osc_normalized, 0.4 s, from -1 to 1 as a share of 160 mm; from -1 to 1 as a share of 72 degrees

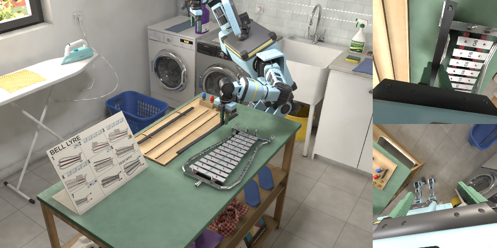R 361 -238 385, 0 0 -100, 0 -100 0, 110. L 469 535 110, 1 -1 -100, -51 86 -1, 17. Base. Camera 1207 2139 1145, -27 -81 -51, -95 31 0

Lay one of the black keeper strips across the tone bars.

[0.000, 0.000, 0.000, 0.000, 0.000, 0.000, -1.00, -0.194, 0.346, -0.080, 0.006, -0.001, -0.007, 1.00, 0.000, 0.000, 0.000]
